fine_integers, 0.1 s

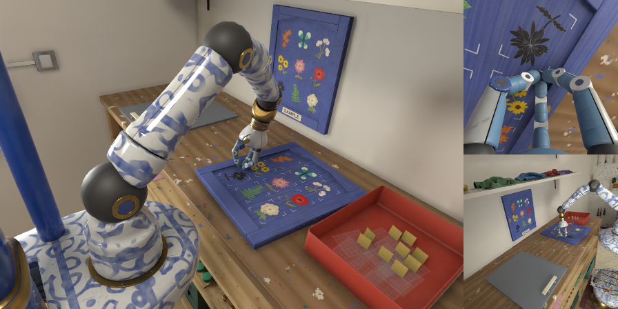R 509 181 31, -18 16 -97, 15 98 14, 6, tips 0 -10 146, 10 6 146, -10 6 146. Base. Camera -29 -462 593, 51 68 -53, 81 -59 3
50944,18065,3113,-1991,-29293,-2229,596,0,-994,14603,1002,550,14632,-978,617,14644,0,0,0

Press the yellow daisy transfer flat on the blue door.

51215,18066,2747,-2016,-29285,-2228,733,0,-1126,14681,1044,582,14694,-1082,588,14674,1,7,5
